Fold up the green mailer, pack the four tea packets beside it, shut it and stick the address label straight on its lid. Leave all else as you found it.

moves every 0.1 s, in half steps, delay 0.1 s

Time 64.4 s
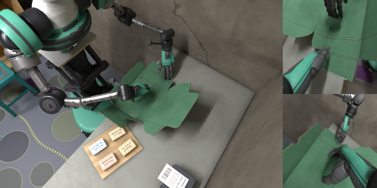C561 R496728368500600501565499576068t515509625i521590626m504593626r488594622l472596607e400688340 L533732426492594534478465591028t556396574i526359600m504346602r482355597l461380588e478694490

R500546500t500488499i500506499 L513488510497504500500
R500542500t499484499m500503500 L527482512496516501500
R500534500 L541474511493532500500
R499526498 L558466511490546500500
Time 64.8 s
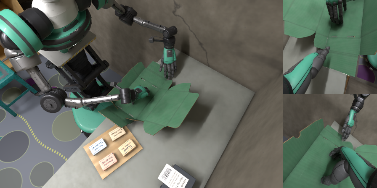C561 R496736368501600501565499576077t516501625i521593626m504593626r488594622l472595607e400690342 L537729428494595532486467594028t556396574i526359600m505346602r482355597l461380588e479693491

R495528496500500500500 L566466508490552500500
R495528496 L562470506490548500500
L547478502493536500500
Rt499501500m499503501 L526488501496518501500
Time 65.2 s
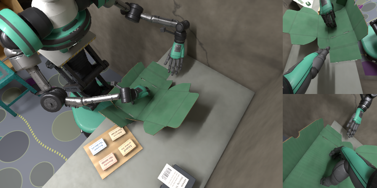C561 R497736368501600500565499576079t516499624i521593626m505592625r488594622l472595607e400690342 L550722429505597525520475595028t556396574i526359600m505346602r482355597l461380588e489686488

R494528495
hold
Rt498502500
Rm499504501
hold
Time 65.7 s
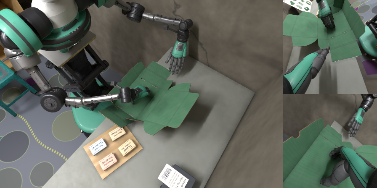C561 R496736368501600500565499576079t516500624i521593626m504592625r488594622l472595607e400690342 L551721429506597523525476594028t556396574i526359600m505346602r482355597l461380588e492684486

hold
Rm499504501
L505502496
hold
Rm499505502
Rt498502501 L502502496
hold
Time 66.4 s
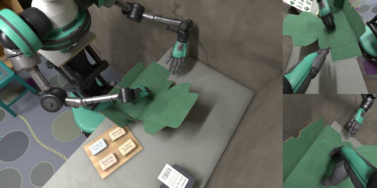C561 R496736368501600500565499576078t515500624i521593626m504593625r488594622l472595607e400690342 L551721429506597523524476594028t556396574i526359600m505346602r482355597l461380588e492684486

L505502496
L519504488500504500500
Rm499506501 L533508475500508500500
Rt498502500 L548524461498510501500
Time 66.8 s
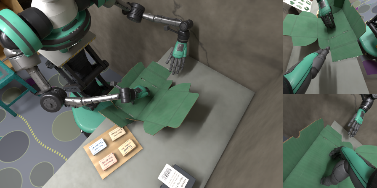C561 R496736368501600500565499576078t515500625i521593626m504592626r488594622l472595607e400690342 L553722428506597523526476594028t556396574i526359600m505346602r482355597l461380588e493683485

L557542452496512501500
Rt497502500 L556550448494512502500
L549550448494510502500
L516542455496508501500
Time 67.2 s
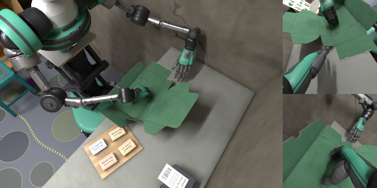C561 R496736368501600500565499576078t515500625i521593626m504593626r488594622l472595607e400690342 L563729419506598520534479592028t556396574i526359600m505346602r482355597l461380588e500677470

L479532466
Rm499507500 L459522479
L452510489
Rt497501500 L453488508498498501500
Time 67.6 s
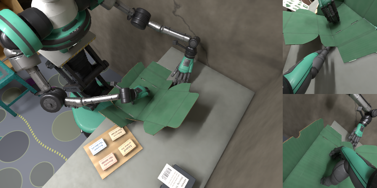C561 R496736368501600500565499576078t515501625i521593626m504593625r488594622l472595607e400690342 L560736411507598518537481591028t556396574i526359600m505346602r482355597l461380588e499678465

L454468525497496502500i500498497
L449462526492492503500i501497496
L440466517491490504500
L434474499489494506500i501496494
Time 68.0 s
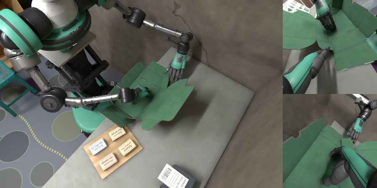C561 R496736368501600500565499576078t515500624i521593626m504593625r488594622l472595607e400690342 L549730415506599515534484593028t556396574i526360601m505346602r482355597l461380588e492686477

Rm499507501 L432484483489498506500e460530523
L434496469491500504500i502496493
L438510461491500504500i502496493
L452520456491500504500i501499498
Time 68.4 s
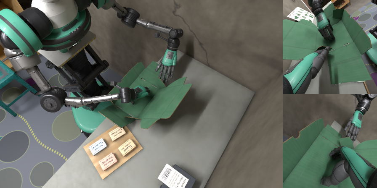C561 R496736368501600500565499576078t515500624i521593626m504593625r488594622l472595607e400690342 L534726413503600508531492595028t556396574i526358599m503347602r482355597l461380588e483692484

L465526457494502505500i500499498
L483520470495502504500
L496512488498500501500i500499499
L503504498i500499499
